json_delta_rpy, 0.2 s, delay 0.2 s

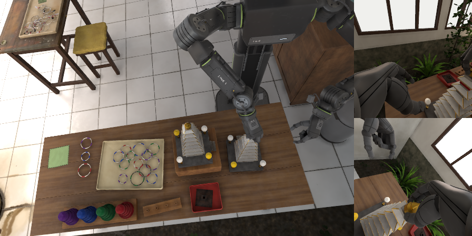R 551 -118 1126, -2 -1 -100, 90 44 -2, 18, tips 12 25 104, 20 55 105, 5 56 105, -9 36 47, -18 35 43. L 558 46 1114, 2 -64 -77, -100 -3 0, 28, tips 12 -11 104, 12 -67 105, 5 -36 62, -8 -34 55, -18 -33 50. Base. Camera 892 -304 2073, -41 -13 -90, -1 99 -14

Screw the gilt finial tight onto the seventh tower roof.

{"right": {"position": {"x": -0.7, "y": -0.9, "z": -0.7}, "rotation": {"roll": 0.3, "pitch": -0.3, "yaw": -23.6}, "grip": 0.04}, "left": {"position": {"x": -0.3, "y": -0.4, "z": 0.2}}}
